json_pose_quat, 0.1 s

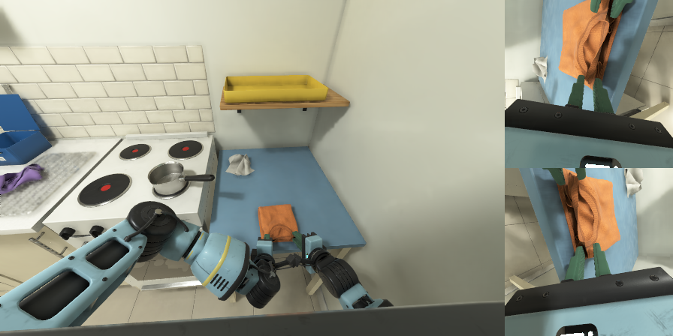R 414 -186 833, 82 25 -52, 53 3 85, 16. L 407 -74 833, 83 -19 -53, -54 -2 -84, 17. Base. Head -3 40. Camera 102 -4 1448, 76 -4 -64, -5 -100 0
{"right": {"position": [0.414, -0.186, 0.833], "rotation": [0.265, 0.563, 0.667, 0.410], "gripper": 0.016}, "left": {"position": [0.407, -0.074, 0.833], "rotation": [0.277, -0.591, 0.644, -0.399], "gripper": 0.017}, "base": [0.000, 0.000, 0.000], "head": [-0.048, 0.700]}

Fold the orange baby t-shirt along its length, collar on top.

{"right": {"position": [0.402, -0.186, 0.834], "rotation": [0.266, 0.562, 0.667, 0.410]}, "left": {"position": [0.396, -0.075, 0.834], "rotation": [0.278, -0.591, 0.643, -0.399]}}
